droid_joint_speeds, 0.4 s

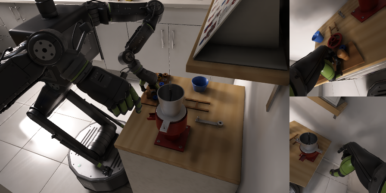R joints 103 70 -73 111 -93 82 -134, 466 -286 323, 0 18 -98, 100 0 0, 46, tips 15 5 124, 15 89 126, 6 44 74, -10 40 66, -22 39 60. L joints 85 33 -121 131 28 -85 119, 369 106 4, 1 1 -100, -100 -10 -1, 7, tips 17 -31 107, 18 -61 108, 6 -44 74, -10 -40 66, -22 -39 60. Torso joints 341. Base. Camera 687 -588 686, -34 66 -68, 92 37 -10

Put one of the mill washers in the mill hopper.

[0.00, 0.00, 0.00, 0.00, 0.00, 0.00, 0.00, 0.52, 0.000, 0.000, 0.000, 0.000, 0.000, 0.000, 0.000, 0.000, 0.000, 0.000, 0.000, 0.000, 0.000, 0.000, 0.000, 0.00, 0.00, 0.00, 0.00, 0.00, 0.00, 0.00, 1.00, -0.001, -0.006, -0.002, -0.001, 0.007, 0.000, 0.000, 0.000, -0.007, 0.000, 0.000, -0.007, 0.001, -0.002, -0.006, 0.000, 0.000, 0.000, 0.000]
